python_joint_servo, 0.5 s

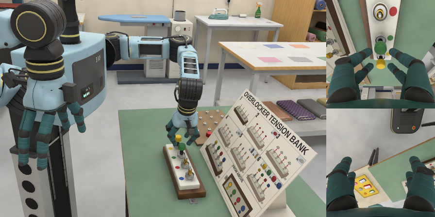R joints 47 128 -18 123 -49 102 106, 260 -398 348, 0 0 -100, 0 100 0, 112, tips 19 -66 131, 19 66 131, -19 66 131, -19 -66 131. L joints 94 22 -100 98 -85 96 -79, 413 77 111, -11 23 -97, -90 -43 0, 32, tips 19 24 131, 19 -24 131, -19 -24 131, -19 24 131. Torso joints 730. Base. Camera 578 -807 660, -23 87 -44, 96 28 5
right.servo_j([0.819, 2.242, -0.321, 2.154, -0.853, 1.775, 1.846])
right.gripper.move(0.112)
right.move_thumb(0.019, -0.066, 0.131)
right.move_index(0.019, 0.066, 0.131)
right.move_middle(-0.019, 0.066, 0.131)
right.move_ring(-0.019, -0.066, 0.131)
left.servo_j([1.635, 0.381, -1.741, 1.713, -1.485, 1.671, -1.372])
left.gripper.move(0.032)
left.move_thumb(0.019, 0.024, 0.131)
left.move_index(0.019, -0.024, 0.131)
left.move_middle(-0.019, -0.024, 0.131)
left.move_ring(-0.019, 0.024, 0.131)
torso.move(0.730)
base.move(0.000, 0.000, 0.000)

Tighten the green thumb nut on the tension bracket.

right.servo_j([0.822, 2.243, -0.326, 2.157, -0.854, 1.774, 1.846])
left.servo_j([1.581, 0.513, -1.684, 1.719, -1.323, 1.492, -0.118])
left.move_index(0.019, -0.025, 0.131)
left.move_ring(-0.019, 0.023, 0.131)
torso.move(0.731)
